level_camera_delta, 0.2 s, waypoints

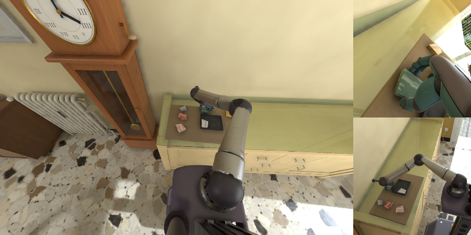R 248 790 646, 0 100 0, 100 0 3, 63, tips 15 8 124, 24 86 126, 6 86 125, -10 40 66, -22 39 59. Base. Camera 821, 0 82 58, 100 0 0

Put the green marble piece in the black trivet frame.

R500500500499501500492t500505500i500496500m500495500r500500499l500500500 B500500500
